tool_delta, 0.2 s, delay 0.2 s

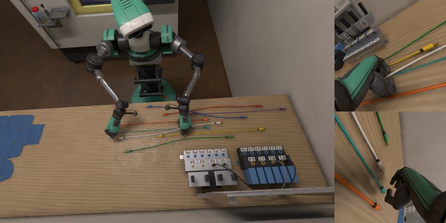R -415 968 344, -65 76 -3, 5 0 -100, 5, tips 18 32 106, 18 61 108, 6 43 74, -10 41 66, -21 39 59. L 42 1006 367, -13 99 -3, -21 0 98, 9, tips 18 -30 106, 18 -64 108, 6 -44 74, -10 -40 66, -21 -39 60. Base. Camera 1003, -4 89 45, 100 5 0

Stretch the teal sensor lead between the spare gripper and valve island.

R525500523498495499495t500505500i501495500m500500499r500500500l500501500 L500500501500500500492t500495500i501507500m500500500r499500500l500500500 B500500500
